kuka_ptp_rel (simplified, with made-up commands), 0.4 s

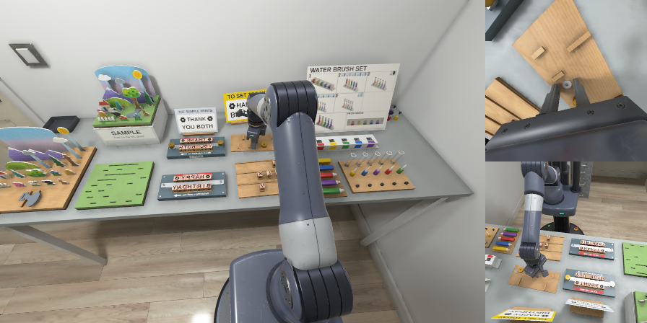R joints -5 60 59 0 62 116, 640 48 22, 0 0 -100, 93 -37 0, 29. Torso joints 486. Base. Camera 17 148 685, 62 -5 -78, -7 -100 0

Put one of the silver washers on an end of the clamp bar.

PTP_REL {A1 0.02, A2 0.46, A3 0.07, A4 0.01, A5 -0.48, A6 -0.02}
